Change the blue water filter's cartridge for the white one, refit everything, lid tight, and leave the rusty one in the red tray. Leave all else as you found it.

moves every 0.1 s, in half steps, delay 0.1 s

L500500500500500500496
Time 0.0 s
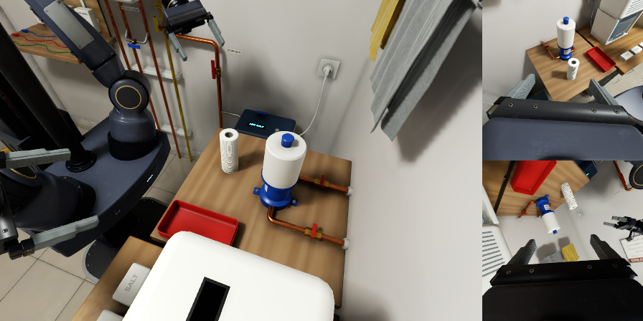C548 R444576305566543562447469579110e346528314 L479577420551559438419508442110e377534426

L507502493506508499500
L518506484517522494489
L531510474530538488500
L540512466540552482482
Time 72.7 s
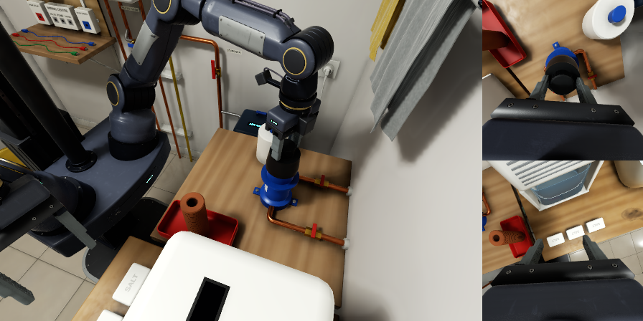C548 R441591279532592477442500418079e345530306 L530604350500600500570500572054e470540400

L499500503500388500500
L498498501500390500500
L498498501499390498500
L497498502499390498500
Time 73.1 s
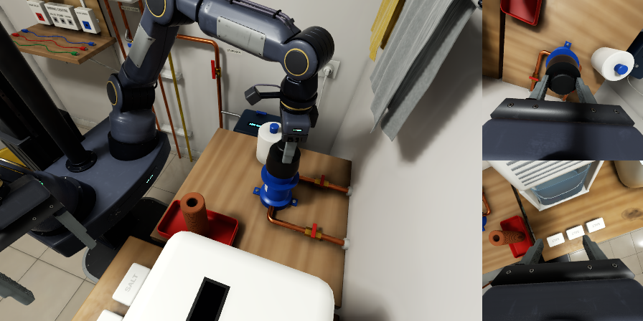C548 R441591279532592477442500418079e345530306 L530604350500600500495500600054e468539397

L497498502498390501500
L498500501498390501500
L501500502500388500500
L498498501500390500500
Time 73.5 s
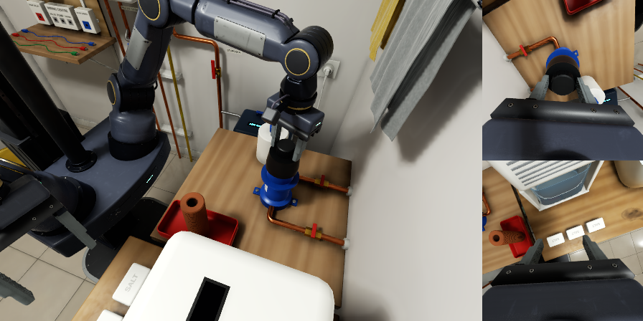C548 R441591279532592477442500418079e345530306 L530604350500600500423500564054e465538393

L498498501500388500500
L498498501500390500500
L499498503500388500500
L498500501500390500500
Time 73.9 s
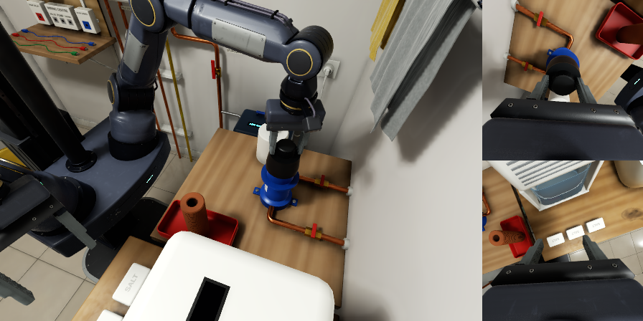C548 R441591279532592477442500418079e345530306 L530604350500600500401500487054e463538389

L498500501500390500500
L499498503502394499500
L497498502502428499500
L497500502499470498500
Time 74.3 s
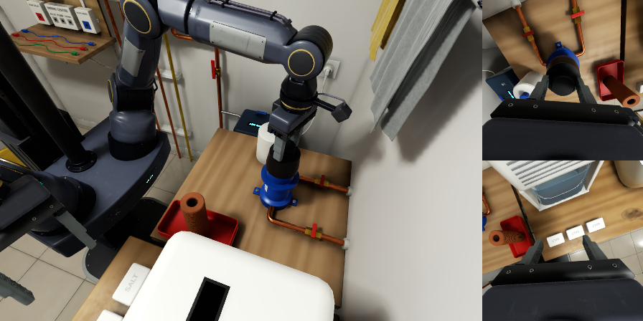C548 R441591279532592477442500418079e345530306 L530604350500600500438500421054e460539384

L498498501499494498500
L499498503500500500476
hold
hold
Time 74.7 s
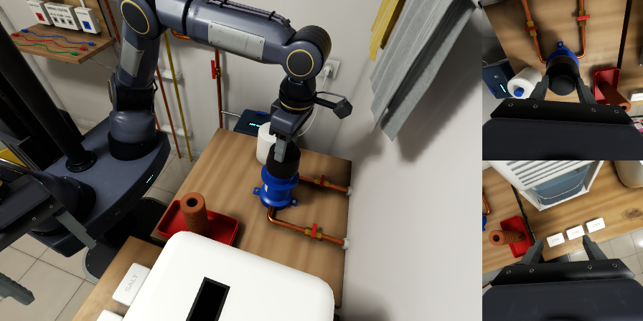C548 R441591279532592477442500418079e345530306 L530604350500600500444500417054e459539384

hold
hold
hold
hold
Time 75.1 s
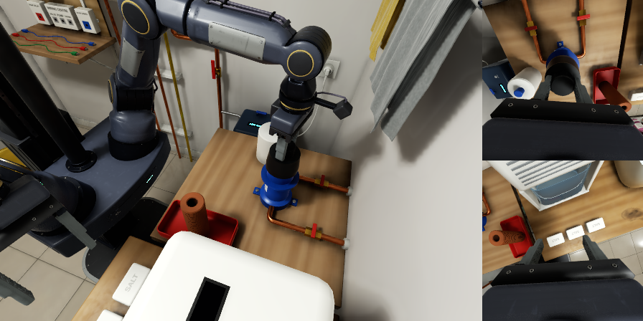C548 R441591279532592477442500418079e345530306 L530604350500600500443500418043e460539384

hold
L499498503500526500500
L499498503500558500500
L499498503500584500500
L499498503500600500500
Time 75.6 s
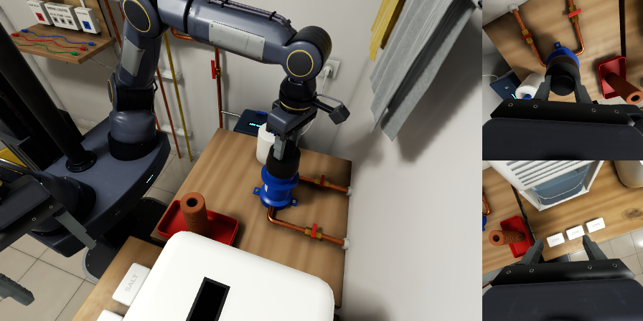C548 R441591279532592478442500418079e345530306 L530604350500600500423500436043e460539385

L499498503500610500500
L499498503500612500500
L499498503500610500500
L499498503500612500500
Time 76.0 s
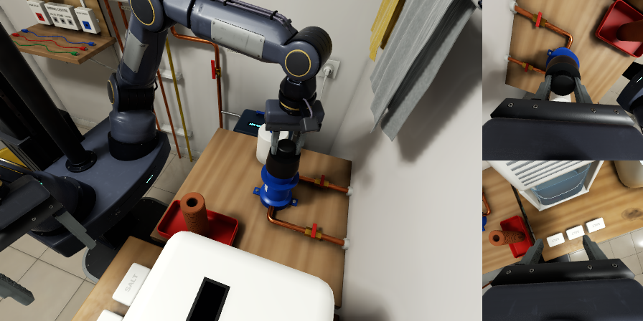C548 R441591279532592478442500418079e345530306 L530604350500600500401500511043e463538389

L499498503500612500500
L499498503500610500500
L501498502500612500500
L501498502500612500500
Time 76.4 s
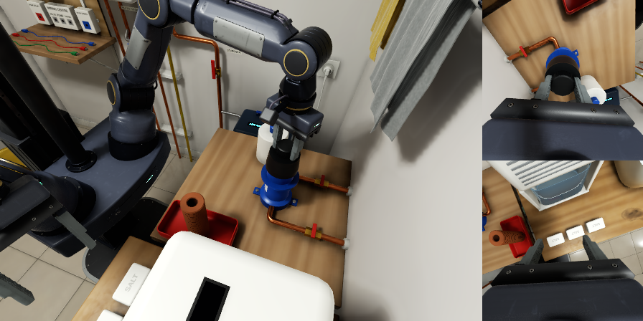C548 R441591279532592478442500418079e345530306 L530604350500600500441500581043e465538394

L501498502500610500500
L501498502500612500500
L501498502500612500500
L501498502500612500500
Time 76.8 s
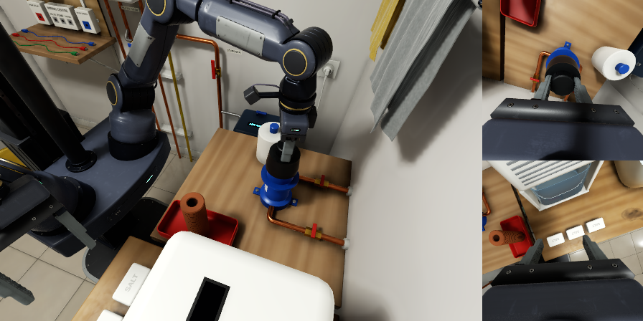C548 R441591279532592477442500418079e345530306 L530604350500600500519500598043e468539398

L501498502502610499500
L501498502502610499500
L501498502502610499500
L500498500502612499500
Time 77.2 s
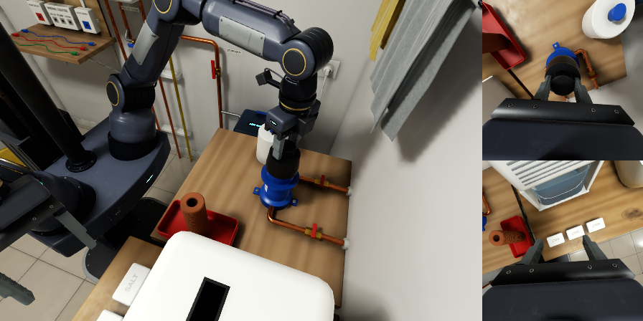C548 R441591279532592477442500418079e345530306 L530604350500600500585500553043e471540401

L500498500502610499500
L500498500500610500500
L500498500500612500500
L500498500500610500500
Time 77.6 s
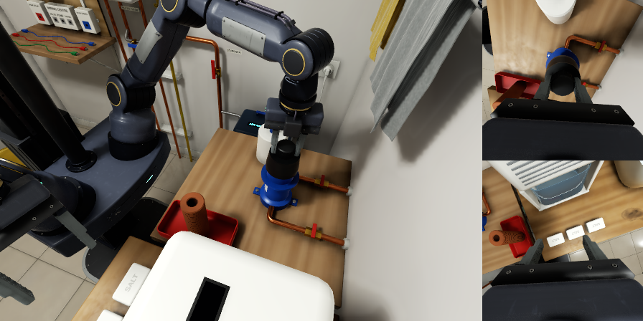C548 R441591279532592477442500418079e345530306 L530604350500600500597500474043e473542404

L500498500500612500500
L500498500500610500500
L500498500500610500500
L498498501500610500500
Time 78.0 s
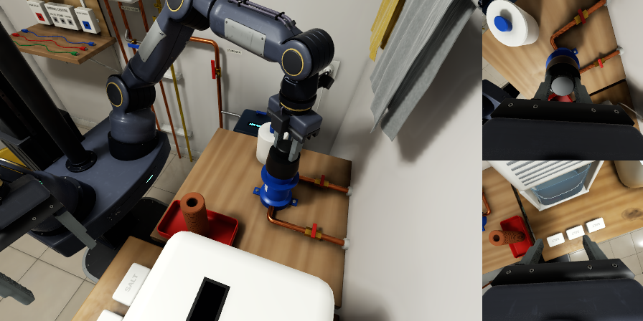C548 R441591279532592477442500418079e345530306 L530604350500600500547500412043e476544406

L498498501500610500500
L498498501500610500500
L498498501500610500500
L498498501500604500500
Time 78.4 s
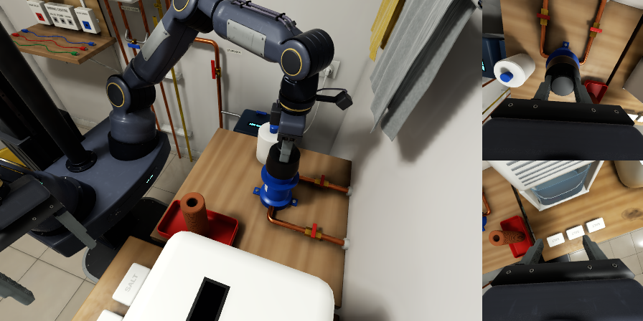C548 R441591279532592477442500418079e345530306 L530605350500600500467500405043e478546409

L498498501500566500500
hold
hold
hold
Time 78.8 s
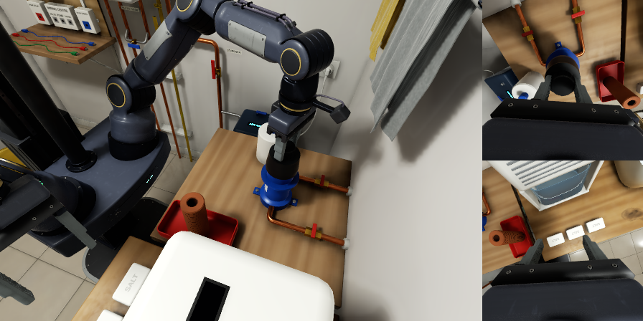C548 R441591279532592477442500418079e345530306 L530605350500600500433500425043e480547410

L498498501500500500511
hold
hold
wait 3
L498500501500486500500
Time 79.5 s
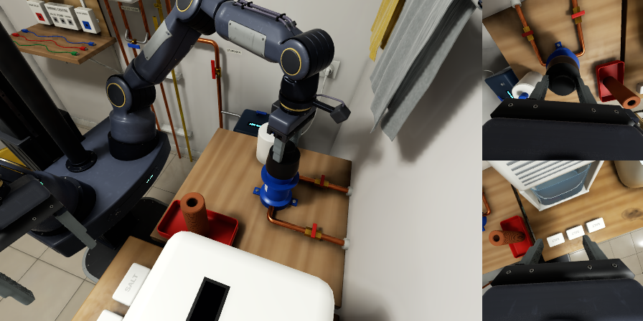C548 R441591279532592477442500418079e345530306 L530604350500600500433500425054e480547410

L498500501500460500500
L498498501500430500500
L498498501500408500500
L498498501500394500500
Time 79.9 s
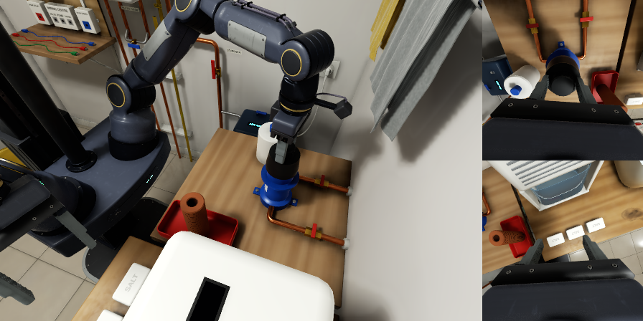C548 R441591279532592477442500418079e345530306 L530605350500600500457500410054e479546409

L498498501500388500500
L498498501500390500500
L499498503500390500500
L498498501499390498500
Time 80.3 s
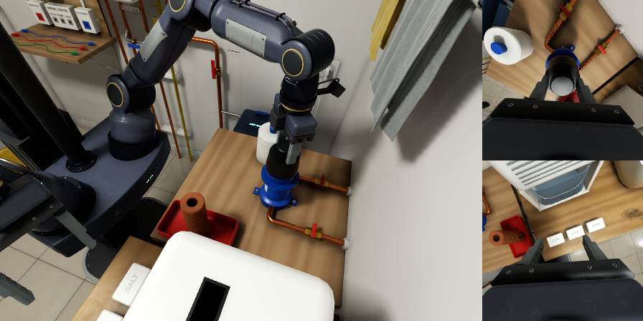C548 R441591279532592477442500418079e345530306 L530605350500600500535500406054e476544407

L498498501499390498500
L497498502500390500500
L498498501500390500500
L498498501500390500500
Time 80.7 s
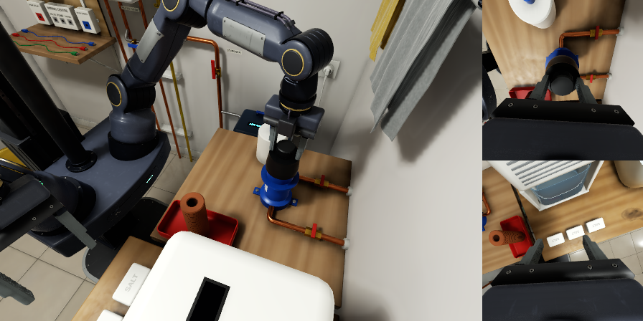C548 R441591279532592477442500418079e345530306 L530604350500600500593500462054e474542404

L498498501500390500500
L499500503500390500500
L499500503500390500500
L497498502500390500500
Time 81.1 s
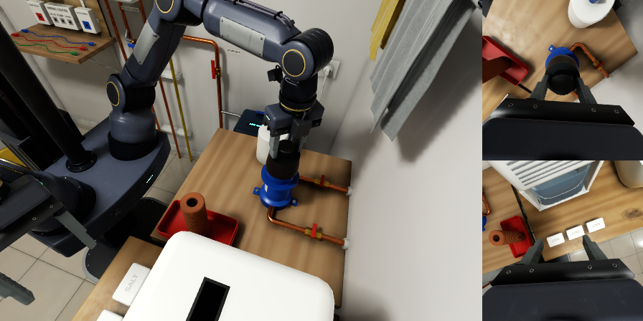C548 R441591279532592477442500418079e345530306 L530605350500600500591500542054e471541401

L498498501500390500500
L498498501500390500500
L498498501500390500500
L498498501499390498500
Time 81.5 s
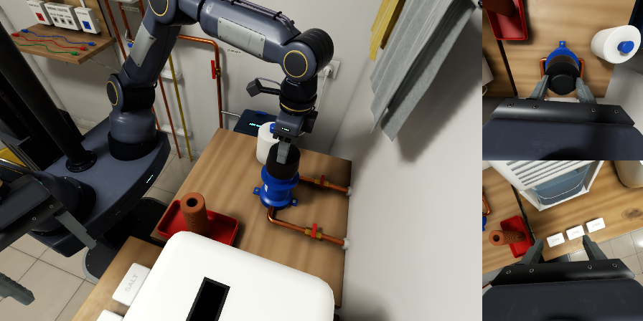C548 R441591279532592477442500418079e345530306 L530605350500600500531500595054e469540398

L498500501499390498500
L498500501500390500500
L499500503500388500500
L498498501499390498500
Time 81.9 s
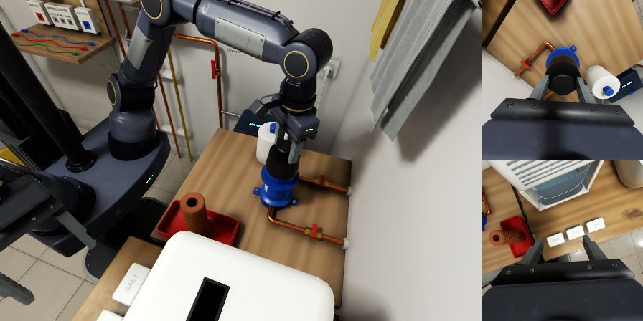C548 R441591279532592477442500418079e345530306 L530605350500600500451500587054e466539394

L497498502499390498500
L497498502500388500500
L498498501498390501500
L498498501500390500500
